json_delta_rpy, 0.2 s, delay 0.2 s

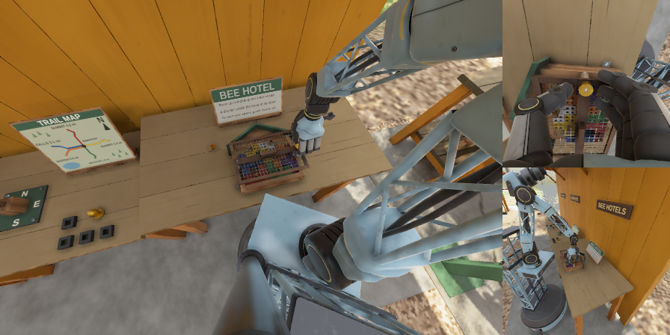R 433 162 144, -4 -3 -100, -80 -60 5, 46, tips 0 -36 176, 30 28 178, 0 33 178, -30 28 178. Base. Camera -3 224 760, 39 14 -91, 34 -94 0

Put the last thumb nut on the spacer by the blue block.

{"arm": {"position": {"x": 0.3, "y": 0.3, "z": 2.6}, "grip": 0.26, "thumb": {"thumb_x": 0.0, "thumb_y": 2.4, "thumb_z": 0.2}, "index": {"index_x": 0.0, "index_y": 1.3, "index_z": -0.4}}}
